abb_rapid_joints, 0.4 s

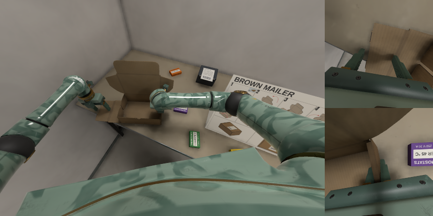R joints 58 20 -85 96 61 -103 123, 475 -68 801, 39 -9 -91, -23 -97 0, 9. L joints 50 35 -48 73 90 -106 45, 526 288 800, -2 -9 -100, -21 -97 9, 73. Torso joints 338. Base. Camera 132 -12 1359, 51 -9 -85, -17 -98 0
T_ROB_R: MoveAbsJ [58.1,20.0,-84.6,96.3,61.5,-103.5,123.3], vmax, fine, tool0;
T_ROB_R: g_MoveTo 9.3;
T_ROB_L: MoveAbsJ [49.7,34.9,-47.5,73.1,90.1,-105.6,45.2], vmax, fine, tool0;
T_ROB_L: g_MoveTo 72.6;
Set_torso [338.0];
Set_base [0.0,0.0,0.0];

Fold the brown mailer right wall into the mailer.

T_ROB_R: MoveAbsJ [57.9,19.8,-84.8,95.5,61.0,-102.8,122.9], vmax, fine, tool0;
T_ROB_R: g_MoveTo 6.3;
T_ROB_L: MoveAbsJ [49.3,34.2,-47.5,71.7,88.8,-104.2,43.7], vmax, fine, tool0;
Set_base [0.0,-0.2,0.0];
